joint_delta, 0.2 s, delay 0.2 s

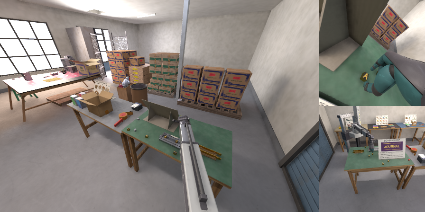R joints 20 88 145 -20 -57 35, 718 -291 61, -1 1 -100, 66 -75 -1, 20, tips 15 21 122, 15 74 123, 7 36 86, -8 32 78, -18 32 71. Torso joints 582. Base. Camera 41 145 786, 83 -23 -51, -27 -96 0

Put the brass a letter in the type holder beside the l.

R503488506494515505499t500500500i500501500m500500500r500500500l500500500 B500500500
